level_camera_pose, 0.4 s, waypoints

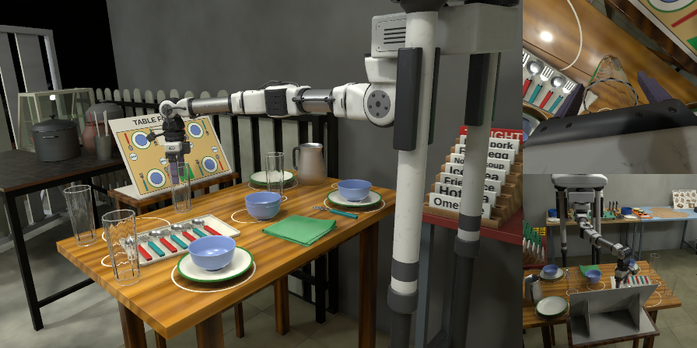R -292 353 1302, 0 100 -1, 1 1 100, 93. Base. Camera 1216, -1 27 96, 100 5 0
R427588576500600499501501600093 B500500500

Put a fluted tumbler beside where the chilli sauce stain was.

R427588576500600499501501600057
